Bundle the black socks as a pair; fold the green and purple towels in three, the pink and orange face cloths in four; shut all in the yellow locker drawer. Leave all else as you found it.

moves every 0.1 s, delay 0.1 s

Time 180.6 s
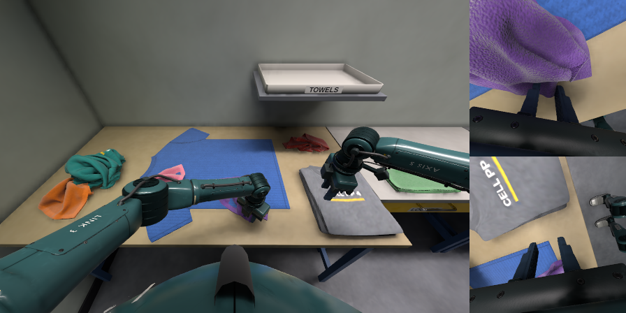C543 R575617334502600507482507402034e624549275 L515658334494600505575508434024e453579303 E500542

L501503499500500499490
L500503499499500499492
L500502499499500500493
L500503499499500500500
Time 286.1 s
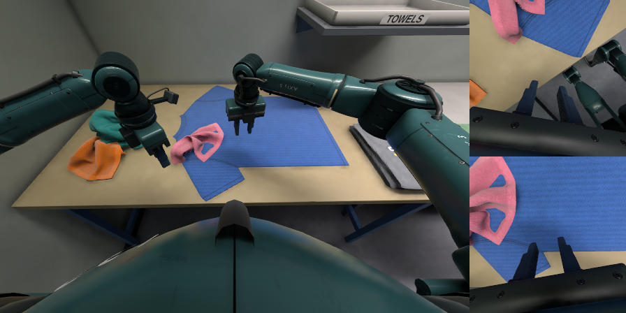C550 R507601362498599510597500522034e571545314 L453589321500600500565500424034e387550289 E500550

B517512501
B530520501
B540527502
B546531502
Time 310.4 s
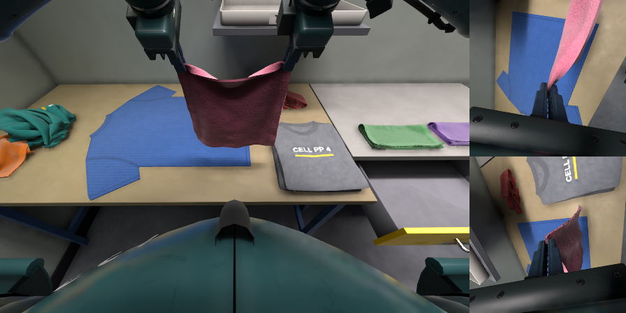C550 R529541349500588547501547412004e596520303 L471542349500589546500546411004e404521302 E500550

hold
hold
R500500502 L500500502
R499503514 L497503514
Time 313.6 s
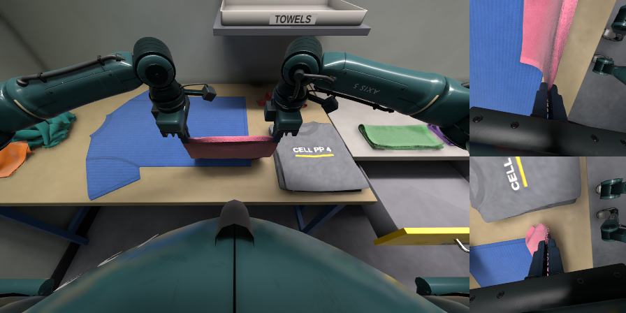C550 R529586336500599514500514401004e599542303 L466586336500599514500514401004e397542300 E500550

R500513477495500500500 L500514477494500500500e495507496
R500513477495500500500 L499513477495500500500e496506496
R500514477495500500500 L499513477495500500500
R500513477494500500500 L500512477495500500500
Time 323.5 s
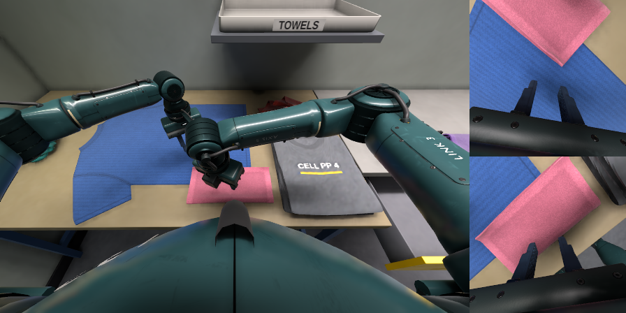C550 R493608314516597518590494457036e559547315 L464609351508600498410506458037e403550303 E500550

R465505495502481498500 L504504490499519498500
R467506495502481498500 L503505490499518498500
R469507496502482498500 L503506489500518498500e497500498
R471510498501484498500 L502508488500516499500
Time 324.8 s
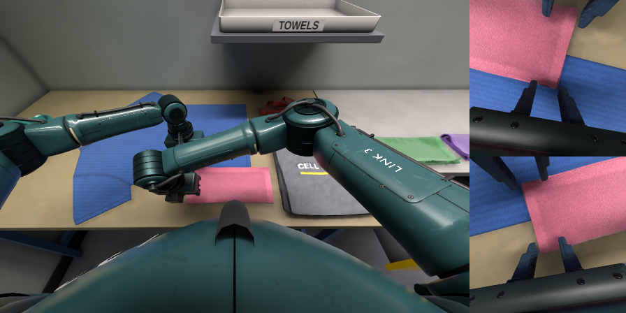C550 R467620313511595528599490497036e533550310 L466620340510599493401510499037e400555300 E500550

R500506499 L500506498
R499509498 L499509497
R499510498499499500500 L499510496
R500509498 L500510496
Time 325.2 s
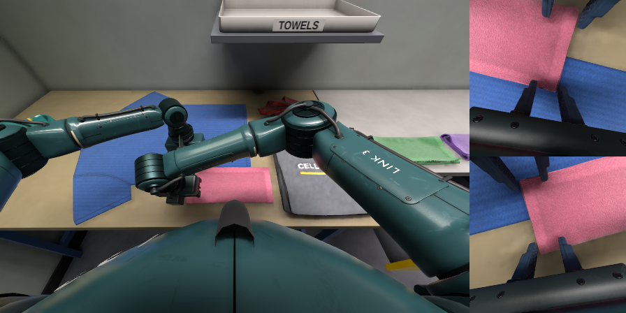C550 R467622313511596528599490497036e533552310 L466622339510599493401510499037e400556299 E500550

R500509498 L500510496
R500507498 L500508497
hold
hold
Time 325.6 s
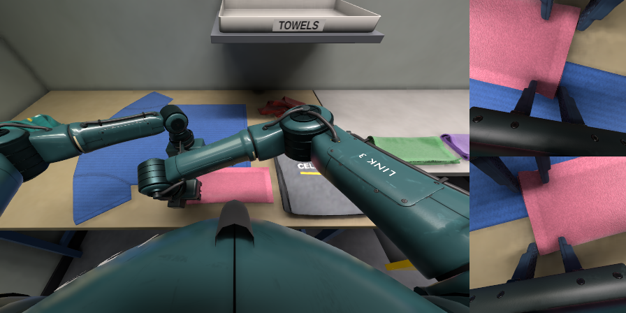C550 R467625312510596527599490498036e533553309 L466626338510599493401510499037e400558299 E500550

R500500500 L500500500500500500497
L500500500500500500496
hold
L500500500500500500503
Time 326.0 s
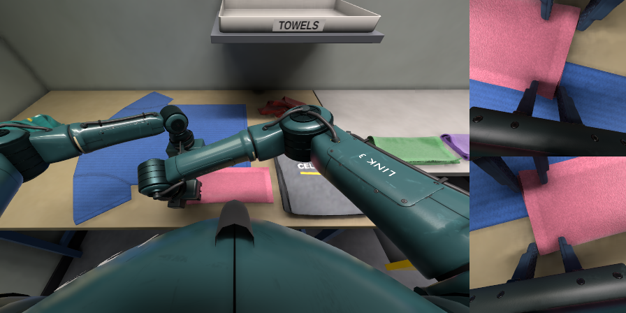C550 R467625312510596527599490498036e533553309 L466626338510599493401510499033e400558299 E500550

hold
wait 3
R500501500
R500502501 L500502500
R500503501 L500503500
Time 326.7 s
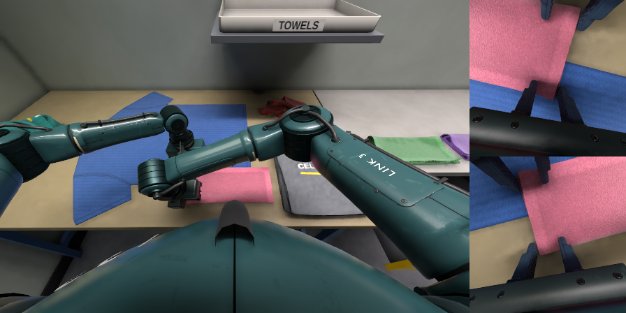C550 R467625312510596527599490498036e533554309 L466626338510599493401510499036e400558299 E500550

R501504501500500500497 L501504500
R501504501 L501504500
R501504501 L501504500
R500504501 L500504500
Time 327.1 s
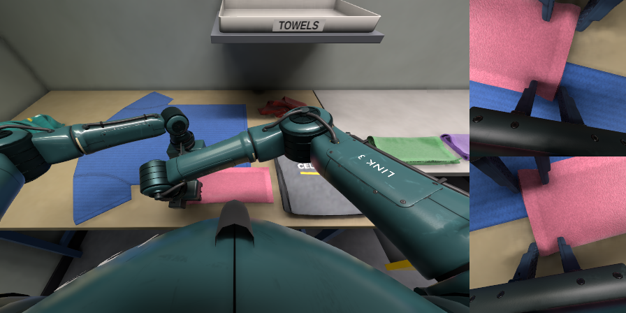C550 R467627312510596527599490498033e533554309 L466627338510599493401510499036e400559299 E500550

L500504500
L500504500
hold
R501503501500500500503
hold
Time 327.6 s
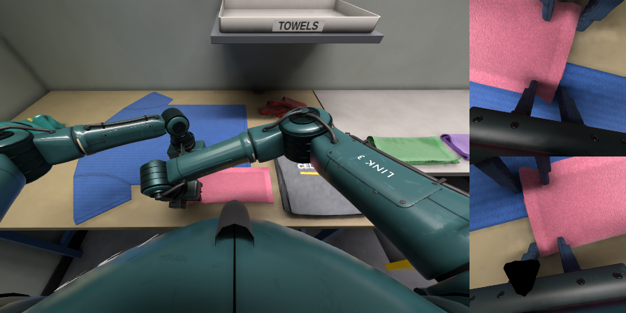C550 R467627313510596527599490498033e533554310 L466628338510599493401510499036e400559299 E500550

hold
L500504499
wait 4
R500503501500500500490 L500504500500500500490
R500503501500500500490 L500504500500500500490
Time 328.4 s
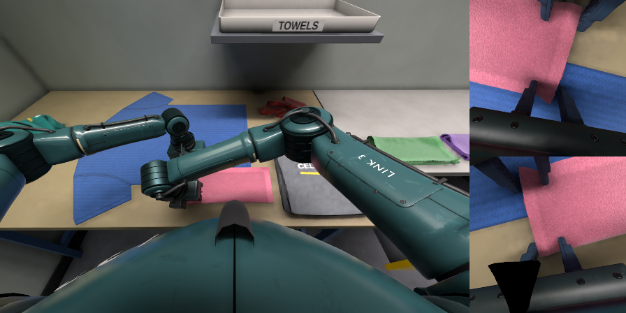C550 R467627312510596527600490498036e533554310 L466628338510599493401510499036e400559299 E500550

R501504501500500499490 L500504500500500500490
R501503501 L500504499499500500495
R501503501500500499497
hold
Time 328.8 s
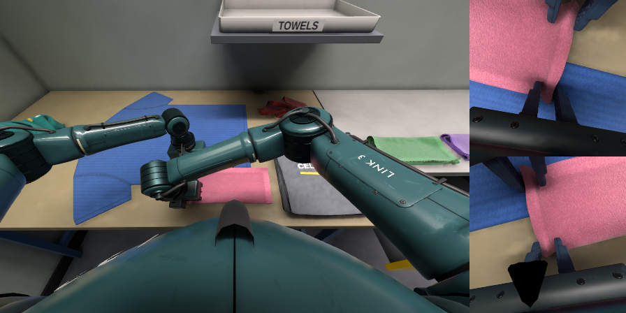C550 R467627313510596527600490498021e533554310 L467628338511599493401511499023e400559299 E500550

R501504501500501500490 L499504499500500500490
R501504501500501500490 L499504499500500500490
R500503500500500500493 L498504500500500501493
R500503500500500499493 L498504500499500501493
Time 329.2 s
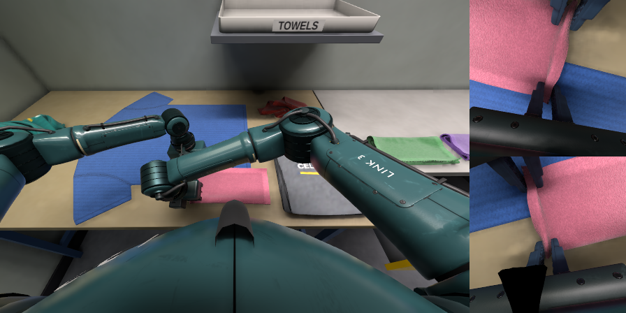C550 R467627313510596528600490497013e533554310 L467628338511599494401511499012e400559299 E500550

R501504500499500500493 L498505500499500501494
R501504501499500500500 L498504500500500501495
L498504500500500501495
hold
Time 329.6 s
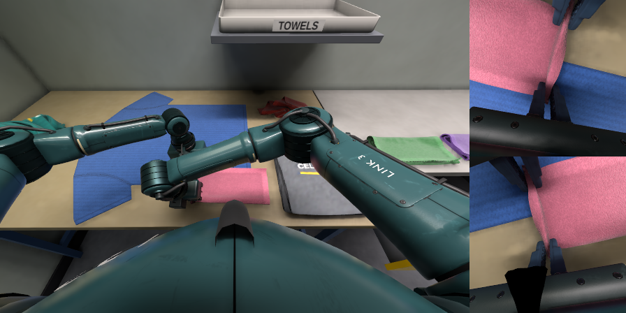C550 R467627313510596527599490498009e533554310 L467628338511599494401511500010e400559299 E500550

hold
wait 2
R505496500500500502500 L503496500499499502500
R509488500500499503500 L507488500499499504500
R512482501500499504500 L512481500499500505500
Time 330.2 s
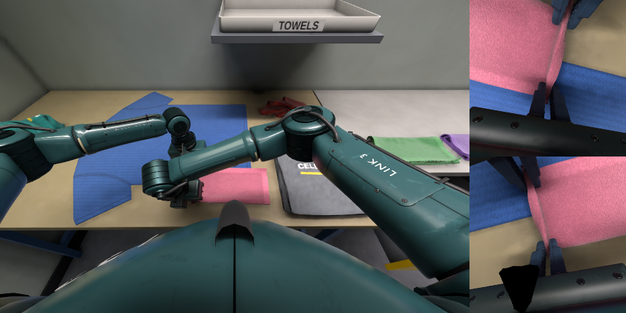C550 R468626312509596527600492498008e534554310 L468626338509599493400509499009e401559299 E500550

R512481500500499505500 L513480500500500505500
R513481500500499505500 L513480500500500505500
R514482500500499504500 L514481500500500504500
R515482500500499503500 L515482501500500504500
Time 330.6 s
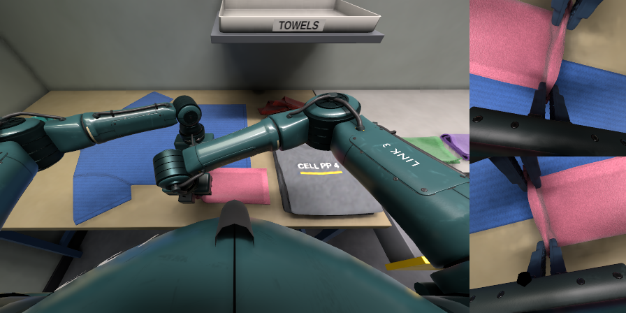C550 R473618312502596527600498500008e543550313 L473618338502600493400502499008e406556303 E500550

R515482500500499503500 L516483500500501504500
R516483500500499504500 L517484500500501504500
R517484500500499504500 L517485500500500504500
R519486500500499504500 L518486501500500504500
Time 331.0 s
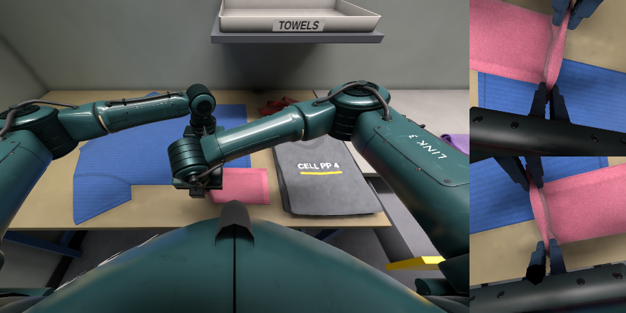C550 R480611312496596527600503501008e552545315 L479611338496600493400496500008e413552308 E500550

R519488501500499504500 L519487500500500504500
R520489500500499504500 L520488500500500505500
R521490500500498504500 L522489500500500505500
R521492500500498504500 L522493500500500505500
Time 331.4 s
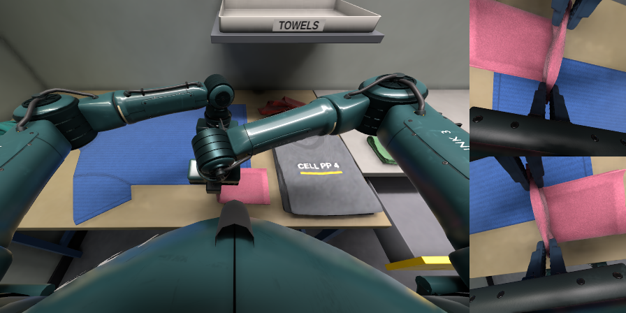C550 R488606312490596527600509503008e564543315 L487606338490599493401490500008e423549311 E500550

R522496501500499504500 L521497500500501504500
R521501500500499504500 L521501501500501504500e528494505
R522505500500499504500 L521504501500500504500e530498504
R522508500500499504500 L522508500500500504500e529501502
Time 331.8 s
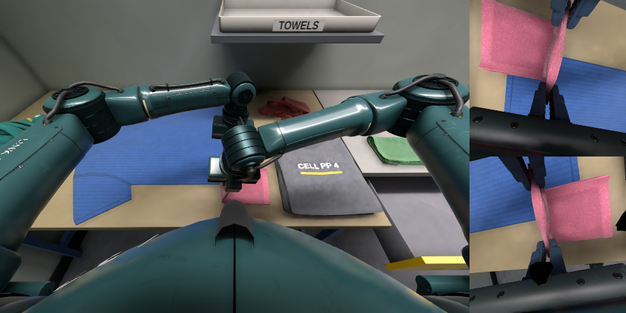C550 R497604312484595527599515505008e577542313 L496605338483598493401484501008e434547314 E500550

R522510500500499504500 L522511499500500504500
R521511500500499504500 L521511500500500504500
R520511500500499504500 L520511500500500504500
R520512500500498504500 L520512500500501504500
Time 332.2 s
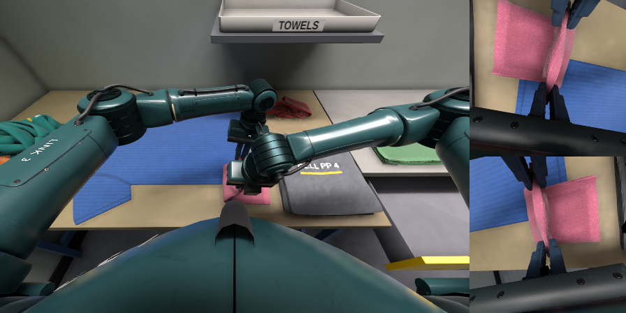C550 R506608312478594527598521506008e590544308 L505609338478597492403478501008e447548314 E500550

R520513500500498504500 L519513500501501504500
R519514500500499504500 L519514500501500504500
R519515500500499504500 L519515500500500504500
R518515500500499503500 L518515500500500503500
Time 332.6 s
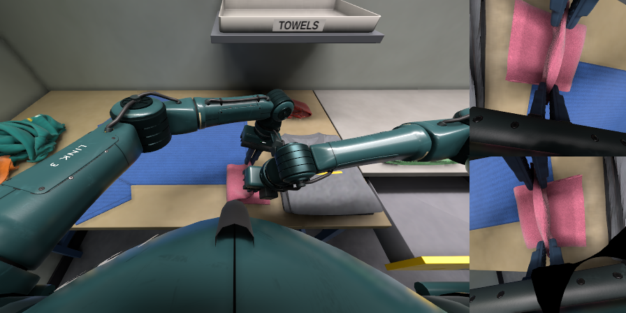C550 R514614312472592526596527508008e602548301 L513614338472596493404472501008e459551312 E500550

R517516500500499502500 L516516500500500502500
R515518500 L515518500
R514518501 L514518500
R509512500 L509512500
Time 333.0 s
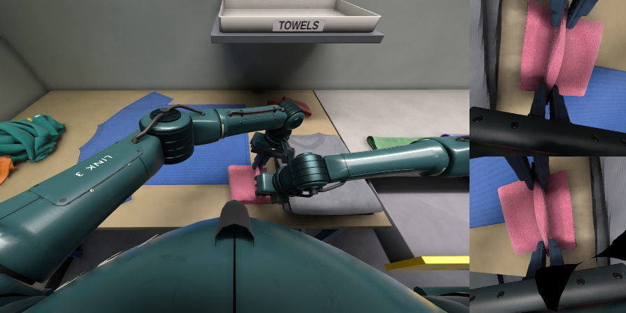C550 R520621312470592526595529509008e609551294 L520621338469595492405469502008e470554308 E500550

hold
hold
L500500500500500500500
hold
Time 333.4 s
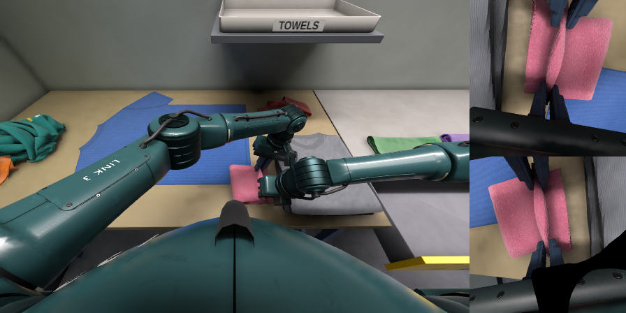C550 R522623313469592526595529509008e611552292 L521623338469595493405469501008e474556307 E500550

hold
hold
hold
R500501500
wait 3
R500500499
R500500499500500500507 L500500500500500499510
R500500499500501499500 L501499500500500499507
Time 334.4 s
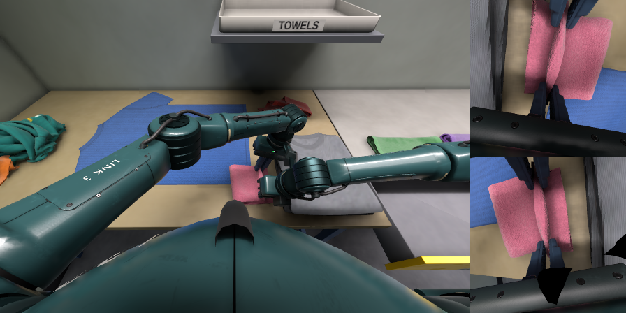C550 R522623312469592526595529509011e611552293 L521623338469595493405469502008e474556307 E500550

R500500499500501499508 L501499500500500498515
R500499498500500499500 L502499500
R501499498500500499507 L501499500500500499514
L502499499500501498500
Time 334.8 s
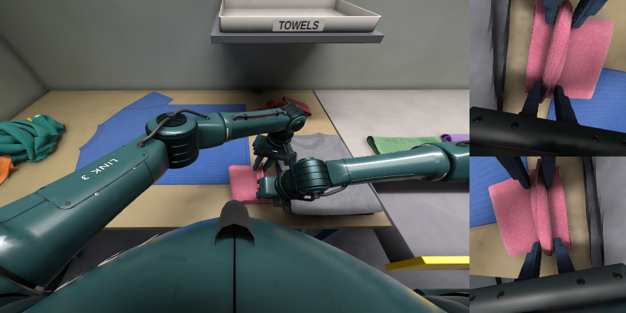C550 R522622312471592526596528508027e611552293 L522623338471595493404471502027e473556307 E500550

R502499499500501498500 L503499500501500497500
R508499500500502494500 L508499500501500495500
R514500500500503491500 L514500500500499492500
R516500500500503490500 L516500500500499490500
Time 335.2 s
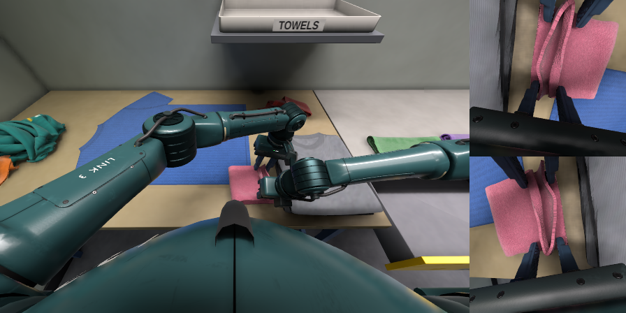C550 R524622311477594527597522506030e610551294 L524622338476597494403477502031e472556308 E500550

R514499500500503491500 L514499500500499490500
R509493500500502492500 L509493500500500491500
R504486500500502493504 L504486500500500492504e484494507
R499475500500502494500 L499475500500500494500e482486509
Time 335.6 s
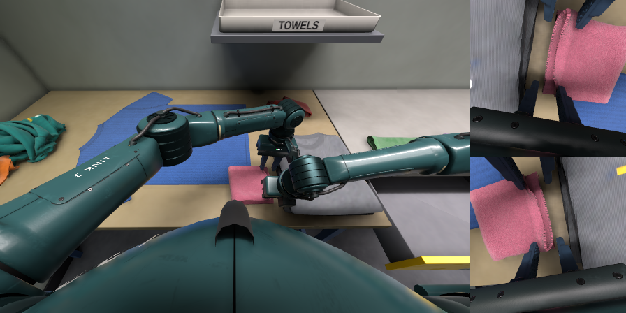C550 R529620311489596528599510503030e608549295 L529620338490599493401490501031e469556308 E500550

R496470499500501495500 L497470500500499495500
R497478500500501497500 L497478500500499496500
hold
hold
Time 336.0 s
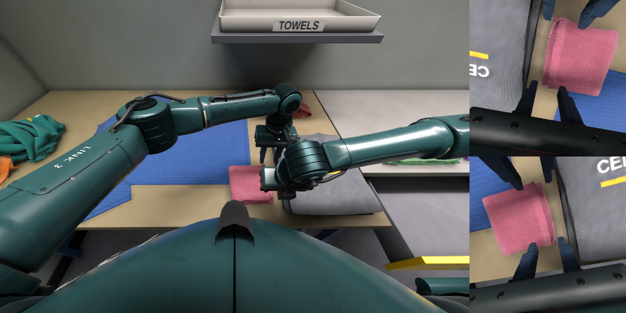C550 R528611311496596528600504501034e605544299 L528611338497600493400497500035e462551312 E500550

hold
hold
hold
R507489499497503499500 L484489505501495500500
R515479499495506499500 L467478509502489500500
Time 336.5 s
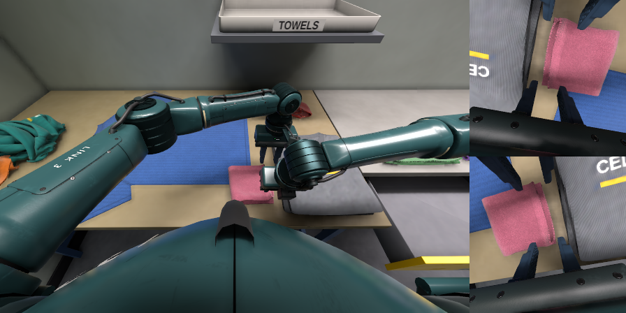C550 R528611311496596528600504501034e605544299 L528611338497600493400497500035e461551312 E500550

R518474499494507499500 L458473512503485499500
R518475499494507498500 L459475510503485499500
R516478499494507498500 L463478508503486499500
R514481499494508499500e507486492 L464481505503486500500
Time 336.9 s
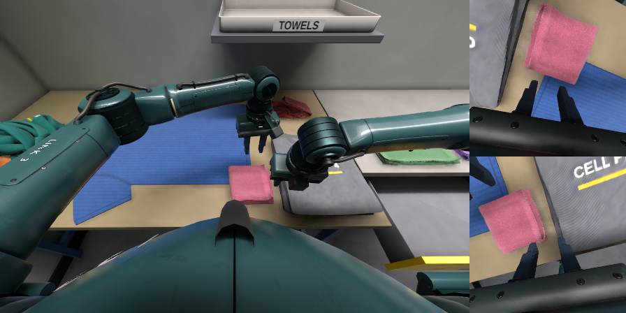C550 R535602311500598520600502491034e610538295 L514602342499600497402498482035e445548314 E500550

R513485499495510500500 L466485502502484500500e466490498
R512488501496513500500 L468488500501483500500
R511491502497515501500 L469490498500483500500
R511492502498516501500 L470492497500483500500
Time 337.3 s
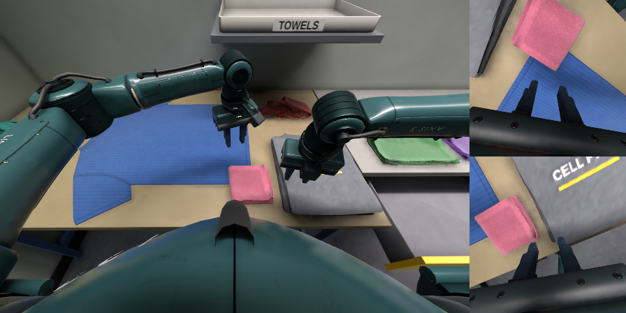C550 R541595311503599513597500477034e613533292 L499595343500600500408500460035e430544314 E500550

R510492502499516501500 L471492497500482500500
R510492503499516501500 L471492497500482501500
R510492504498517502500 L471492497499482501500
R509493504498517502500 L472492497499482500500
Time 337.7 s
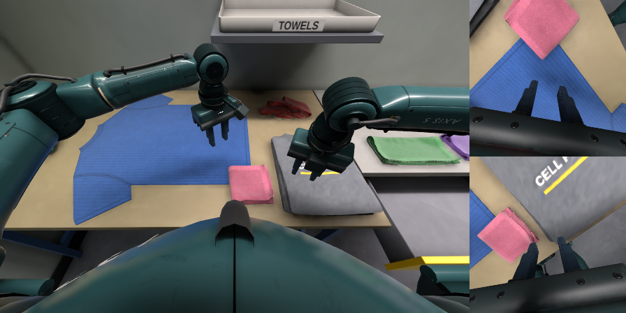C550 R545591312504599510589501455034e616532289 L487591342500600500422500438035e419543311 E500550

R508493505498517501500 L473493496500482500500
R507494505498516501500 L474495495500482500500
R507494506498516502500 L475495495500482500500
R507495506499516502500 L476495495500483500500
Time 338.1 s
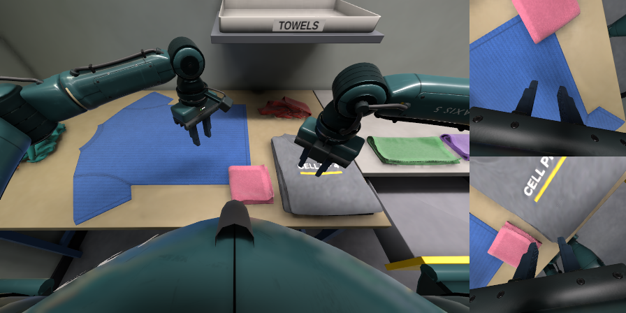C550 R548588314503600506576501435034e618532287 L476588340500600500440500420035e409543307 E500550

R506496507499517501500 L477495494500483500500
R505497508498517501500 L478496493500482500500e482495489
R504497508498516501500 L479497492499482500500
R504497508498516502500e500496499 L480498492499482501500
